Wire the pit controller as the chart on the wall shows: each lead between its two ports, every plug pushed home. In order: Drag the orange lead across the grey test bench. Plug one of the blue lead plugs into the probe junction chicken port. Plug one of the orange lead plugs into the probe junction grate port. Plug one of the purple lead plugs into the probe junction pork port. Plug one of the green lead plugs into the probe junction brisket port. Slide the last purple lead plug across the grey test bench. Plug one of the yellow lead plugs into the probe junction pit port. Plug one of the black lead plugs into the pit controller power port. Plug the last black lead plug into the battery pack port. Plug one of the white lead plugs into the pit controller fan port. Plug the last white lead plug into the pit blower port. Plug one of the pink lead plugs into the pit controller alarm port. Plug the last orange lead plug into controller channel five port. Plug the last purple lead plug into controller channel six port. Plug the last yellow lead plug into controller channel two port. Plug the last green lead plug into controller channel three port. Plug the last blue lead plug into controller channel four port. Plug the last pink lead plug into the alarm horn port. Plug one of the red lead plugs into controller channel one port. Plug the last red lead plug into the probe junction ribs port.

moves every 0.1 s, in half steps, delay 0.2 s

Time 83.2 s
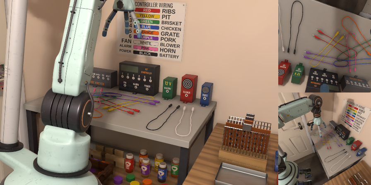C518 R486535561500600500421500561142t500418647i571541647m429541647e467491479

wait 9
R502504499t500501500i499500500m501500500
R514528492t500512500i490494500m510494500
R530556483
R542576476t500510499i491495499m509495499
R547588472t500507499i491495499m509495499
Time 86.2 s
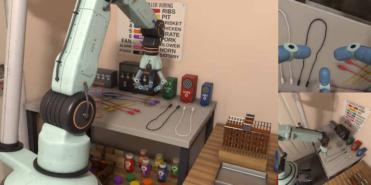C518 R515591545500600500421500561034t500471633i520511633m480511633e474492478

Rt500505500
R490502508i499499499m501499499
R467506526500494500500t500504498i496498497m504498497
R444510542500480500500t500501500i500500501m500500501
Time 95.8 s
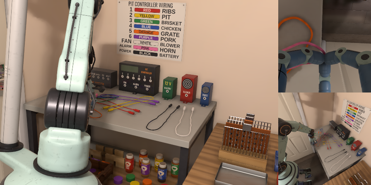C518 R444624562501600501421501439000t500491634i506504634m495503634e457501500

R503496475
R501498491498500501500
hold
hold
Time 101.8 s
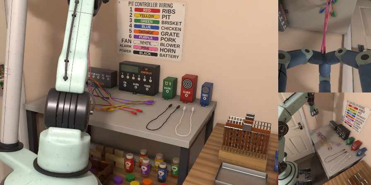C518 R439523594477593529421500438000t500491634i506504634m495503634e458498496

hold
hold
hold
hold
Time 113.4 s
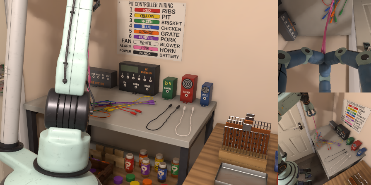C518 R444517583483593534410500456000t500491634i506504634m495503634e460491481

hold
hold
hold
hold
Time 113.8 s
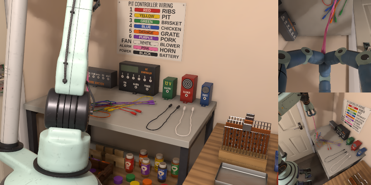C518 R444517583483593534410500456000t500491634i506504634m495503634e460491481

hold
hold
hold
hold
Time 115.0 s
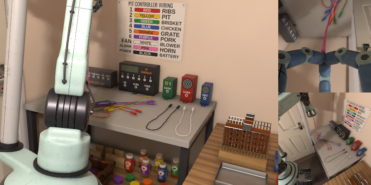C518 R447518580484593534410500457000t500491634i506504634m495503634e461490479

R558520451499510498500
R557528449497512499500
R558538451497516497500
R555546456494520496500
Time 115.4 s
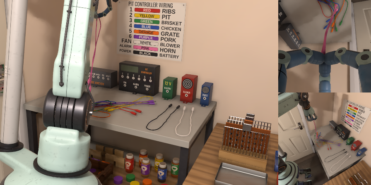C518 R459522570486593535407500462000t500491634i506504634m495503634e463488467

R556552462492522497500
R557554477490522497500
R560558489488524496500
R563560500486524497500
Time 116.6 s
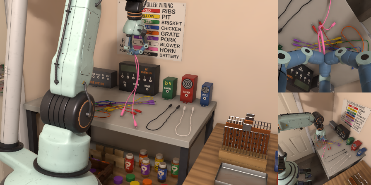C518 R499559560501599515401500512000t500491634i506504634m495503634e466489470

R552564479487522501500
R552566479490522502500
R553566481490522502500
R553566483492522501500
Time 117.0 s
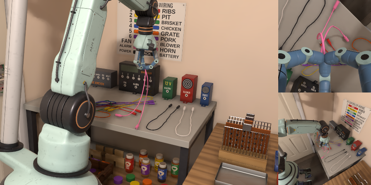C518 R511573556502600506404500529000t500491634i506503635m495503634e471491476

R552566485494520502500
R553566487498518501500
R554568489499516498500
R555566491499510498500
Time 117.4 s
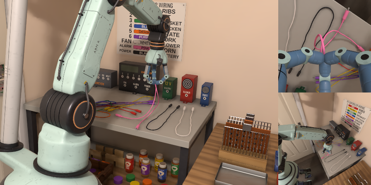C518 R522588552500600500410499543000t500491634i506503635m495503634e477495483

R555564491500506500500
R555566491
R556568490
R556566490
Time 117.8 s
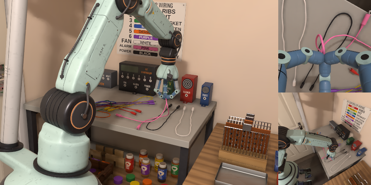C518 R534603550499600500413499550000t500491634i506503635m495503634e485500489

R555566491
R551564492
R549560493
R540554492
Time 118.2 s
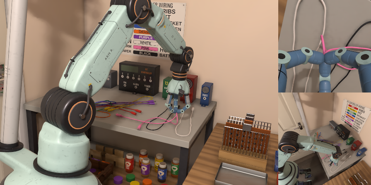C518 R547618548499600500413499550000t500491634i506503635m495503634e495508494

R532548494
R524538495
R516526498
R508514499
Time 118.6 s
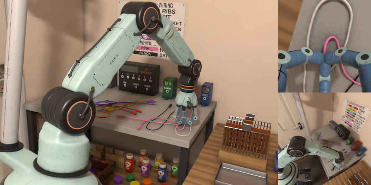C518 R555629546499600500413499550000t500491634i506503635m495503634e503516498

hold
hold
hold
hold
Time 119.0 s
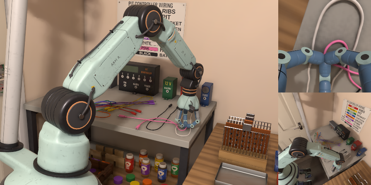C518 R557632546500600500413500550000t500491634i506503635m495503634e505518499

hold
Rt500510493i487492488
Rt500504495i494496492m505496493
Rt500494498i505503496m494503497
Rt500488499i512507498m487507499
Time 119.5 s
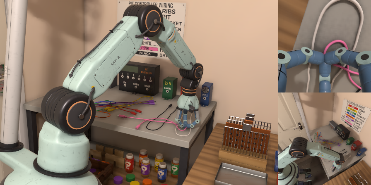C518 R557631546500600500413500550000t500491634i506503635m495503634e505518499

Rt500488501i513507500m486508500
Rm490505502
Rt500498500i504502501
Rm499500500
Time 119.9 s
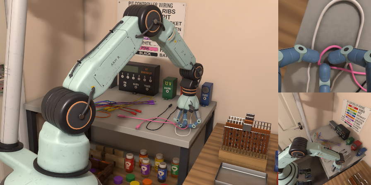C518 R557631546500600500413500550019t500481632i515509632m485509632e505518499

hold
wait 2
R500492500
R500480500
R500462500
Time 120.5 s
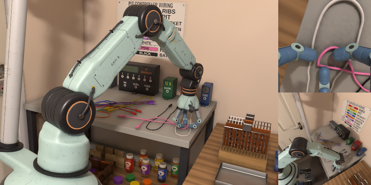C518 R557631546500600500413500550027t500479632i519511633m482510632e505518499

R500442500
R500426500
R500416500
R500426500
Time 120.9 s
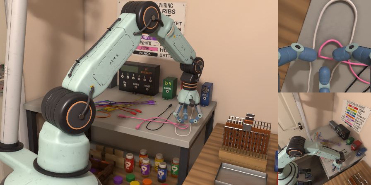C518 R556623546500600500413500550026t500479632i519511633m481510632e502515497

R500446500
R500472500
R500492500
hold
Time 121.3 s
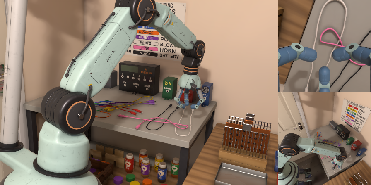C518 R556608546500600500413500550026t500479632i519511633m481510632e498509493

hold
R470498501500498500500
R436496502500494500500
R413494503500484500500
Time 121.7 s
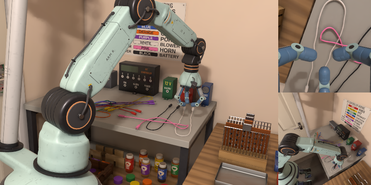C518 R556607546500600500413500550026t500479632i519511633m481510632e498509492

R399494502501474502500
R395492502502464504500
R395492502502456506500
R396494504502452506500
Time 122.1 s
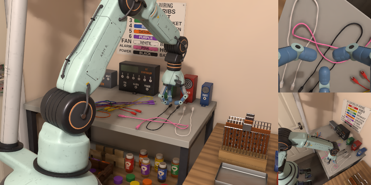C518 R536606547500600501407499536026t500479632i519511633m481510632e488502489

R396494504500454506500
R396494504500454506500
R396494504500452506500
R394494504500452506500
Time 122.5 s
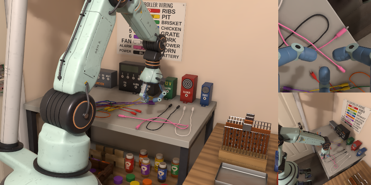C518 R513604547496600501400496502026t500479632i519511633m481510632e478496484

R396494504500454504500
R396494504498454505500
R396494504499456507500
R393494502499462507500
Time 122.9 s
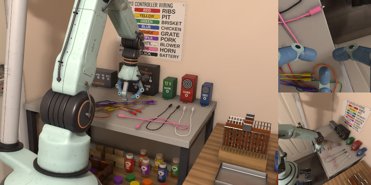C518 R489603548494600499406494466026t500479632i519511633m481510632e471493481

R398494503500470504500
R411494504499480503500
R432496504499492503500
R464498502
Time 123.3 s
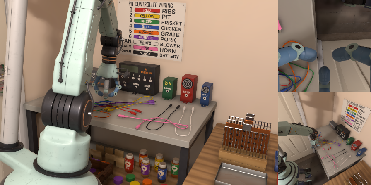C518 R467602548492600496419491443026t500479632i519511633m481510632e466491479

R490500502501500502500
hold
hold
hold
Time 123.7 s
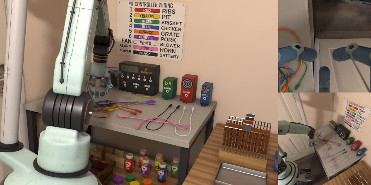C518 R460601548491600496420490441026t500479632i519511633m481510632e464491479

B502502501
B504506503
B507511505
R499500503 B510516507
B513520509
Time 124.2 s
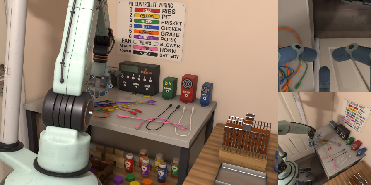C518 R459601550491599496420490441026t500479632i519511633m481510632e464491480

B516523511
B518527513
B519530515
B521532515
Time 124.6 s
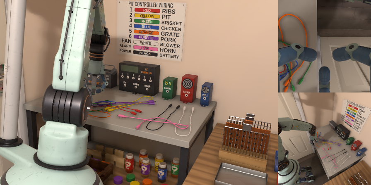C518 R454601559491600496422490439026t500479632i519511633m481510632e460491490

B523534516
B523536517
B524537518
B524538518
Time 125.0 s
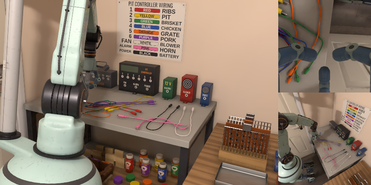C518 R443601575491600495425490435026t500479632i519511633m481510632e453491506

B524538518
B524537517
B524536517
B522534516
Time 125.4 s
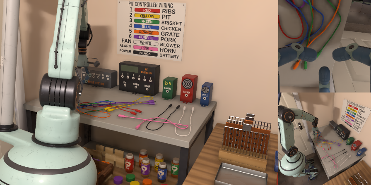C518 R430601592492600495428490431026t500479632i519511633m481510632e443491524

B520531515
B519529514
B517526512
B515522510
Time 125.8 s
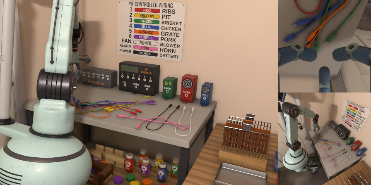C518 R417601608492600494432490428026t500479632i519511633m481510632e434491540

B512518509
B509514507
B506510505
B504505502
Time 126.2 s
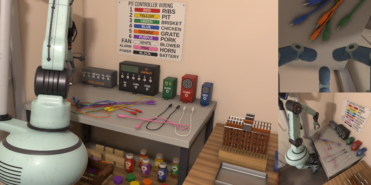C518 R408601618492599494434490425026t500479632i519511633m481510632e427491551

hold
hold
hold
hold
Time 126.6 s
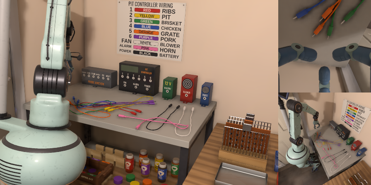C518 R405601621492599494435490425026t500479632i519511633m481510632e425491554

hold
hold
hold
R500532502
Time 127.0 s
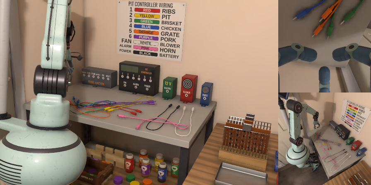C518 R406601620492599494435490425026t500479632i519511633m481510632e425491553

R500566502
R500590502
R500596502
R500586500
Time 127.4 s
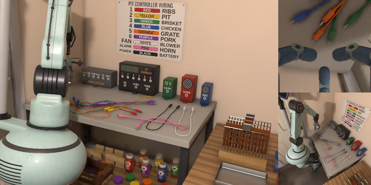C518 R406611621492599493435490425026t500479632i519511633m481510632e425493558

R500568500
R500536500
hold
R500500498
